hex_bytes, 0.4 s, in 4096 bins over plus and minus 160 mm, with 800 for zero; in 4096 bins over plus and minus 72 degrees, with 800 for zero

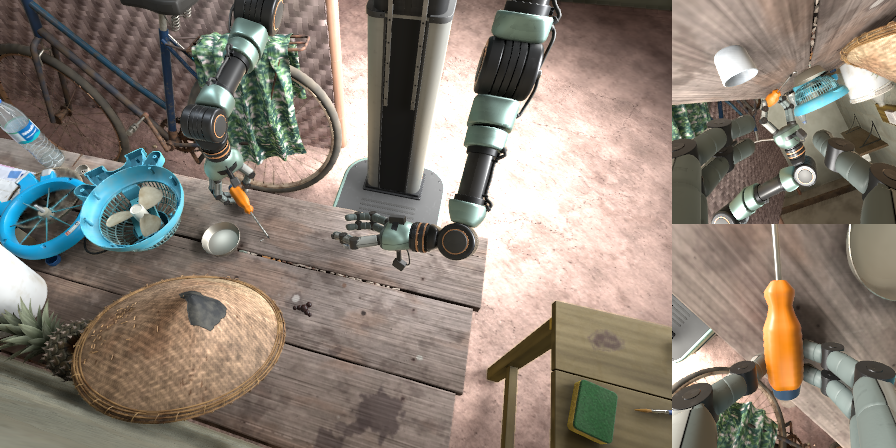R -303 770 586, 0 100 0, -82 0 -57, 23, tips 0 -20 145, 12 20 146, -12 21 146. L -27 713 432, -92 26 31, -40 -49 -77, 50, tips 0 34 146, 12 -33 146, -12 -33 147. Camera 1497, -6 85 53, 100 7 0

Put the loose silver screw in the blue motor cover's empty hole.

80380081D800800800EEF8008008008008008008008008008008008008008008009A9800800800800800800800800800
